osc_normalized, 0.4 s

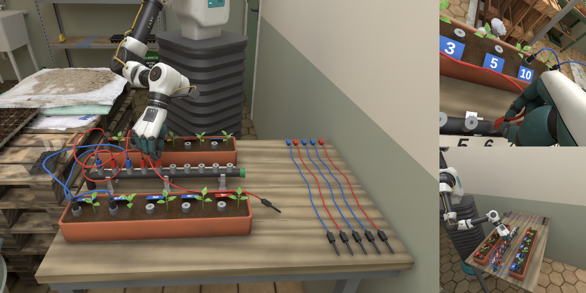R 393 -501 111, 2 -2 -100, 49 -87 3, 0, tips 15 36 124, 17 53 123, 6 45 67, -10 41 61, -21 41 54. Base. Camera 1033 -824 586, -63 56 -53, 66 76 1

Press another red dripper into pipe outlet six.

[0.023, -0.010, 0.167, -0.034, -0.024, -0.008, 0.74, 0.001, -0.007, -0.003, -0.002, 0.037, 0.001, 0.001, -0.002, 0.044, 0.001, 0.000, 0.011, -0.003, -0.001, 0.003, 0.000, 0.000, 0.000]
